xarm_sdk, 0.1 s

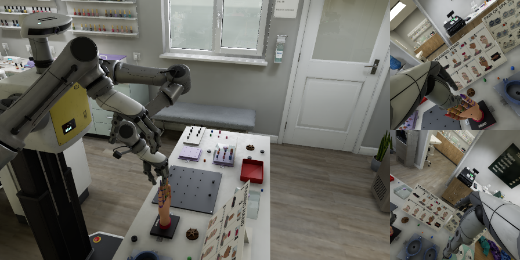R 515 -260 572, 0 0 -100, 100 0 0, 104, tips 9 -10 133, 25 112 135, 7 113 135, -11 113 131. L 489 -64 266, 7 -1 -100, -100 -2 -7, 7, tips 16 -34 134, 17 -67 136, 7 -48 77, -11 -44 70. Base. Camera 811 -812 951, -20 85 -49, 97 24 1
right.set_servo_cartesian([514.7, -259.7, 572.3, -179.9, -0.1, 90.0])
right.set_gripper_position(850)
right.move_thumb(8.8, -10.0, 133.1)
right.move_index(24.9, 112.2, 134.9)
right.move_middle(6.5, 112.7, 135.3)
right.move_ring(-11.4, 113.1, 131.3)
left.set_servo_cartesian([489.4, -64.2, 266.5, -175.8, -0.6, -88.9])
left.set_gripper_position(57)
left.move_thumb(15.9, -34.4, 134.3)
left.move_index(16.6, -67.4, 135.9)
left.move_middle(7.1, -47.8, 77.1)
left.move_ring(-10.6, -44.2, 69.6)
base.move(0.0, 0.0, 0.0)

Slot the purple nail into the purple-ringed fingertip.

right.set_servo_cartesian([514.7, -259.8, 572.4, -179.9, -0.1, 90.0])
left.set_servo_cartesian([496.7, -64.6, 301.4, -176.0, -0.6, -88.8])
left.set_gripper_position(152)
left.move_thumb(14.3, -24.7, 134.3)
left.move_index(16.1, -76.1, 135.9)
left.move_middle(7.1, -47.6, 78.5)
left.move_ring(-10.6, -43.2, 71.0)
base.move(0.0, -0.1, 0.0)
